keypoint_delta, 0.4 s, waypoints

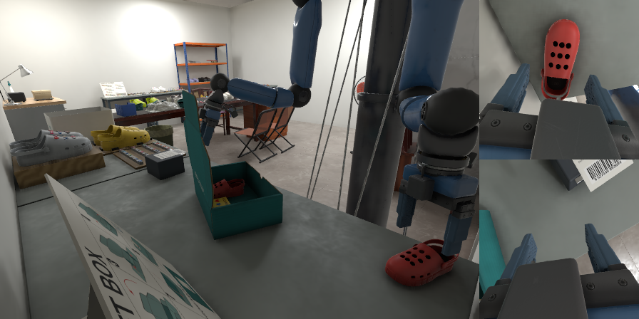R -153 252 934, -35 93 -12, -33 0 94, 71. L 334 301 383, -2 100 -7, -26 6 96, 80. Base. Camera 387, -2 34 94, 100 4 0

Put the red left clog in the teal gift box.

R500500501 L501558499503500494500499503 B500500500
